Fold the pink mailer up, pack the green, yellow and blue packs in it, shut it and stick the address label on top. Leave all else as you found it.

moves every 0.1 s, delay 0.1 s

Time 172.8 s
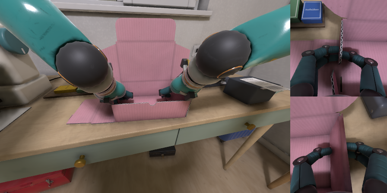C531 R530552333494575566600502507027t500477629i512521629m488522630e602479288 L477555329498573568600499504000t500509628i512495631m488494631e426458297 E500531

Ri500496499m500496499
Rt500505498i500496499m500495499
Rt500505498i500495499m500495498
Rt500505498i500495499m500494498
Rt500506498i500495499 L500502500
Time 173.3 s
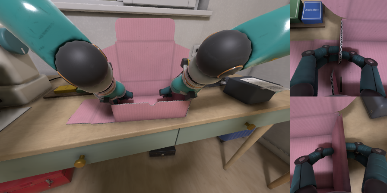C531 R530551333494574566600502507020t500481628i512518629m488519629e602479288 L477555329498573568600499504000t500509628i512495631m488494631e426458297 E500531

R499501499t500506498i500494498m500494498 L499503500
R499502498t500507498i500494498m500493498 L498504499
Rt500507497i500493498m500492498
Rt500508496i500492497
Rt500509496i500491497m500491497 L499503500
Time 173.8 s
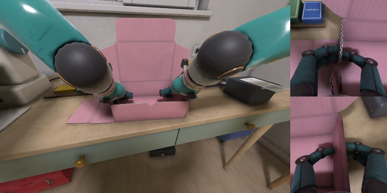C531 R530552333494574567600502507019t500482629i512518630m488518630e602479288 L476555329498573568600499504000t500509628i512495631m488494631e425458297 E500531

Rm500490496
Rt500510495i500490496
hold
hold
Rt500511494i500489495m500489495
hold
hold
Rt500513493i500488494m500488494
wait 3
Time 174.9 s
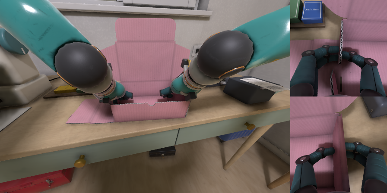C531 R530552333494574566600503507018t500483629i512517630m488518630e602479288 L476555329498573568600499504000t500509628i512495631m488494631e425458297 E500531

Rt500514492i500487493m500486493
hold
hold
hold
hold
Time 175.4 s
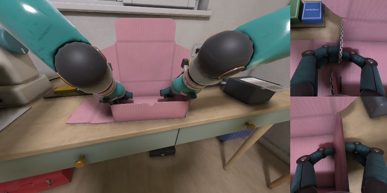C531 R531552333494574566600503507015t500485628i512516629m488517629e602479288 L476555329498573568600499504000t500509628i512495631m488494631e425458297 E500531

hold
Li500515489m500513492
hold
hold
hold
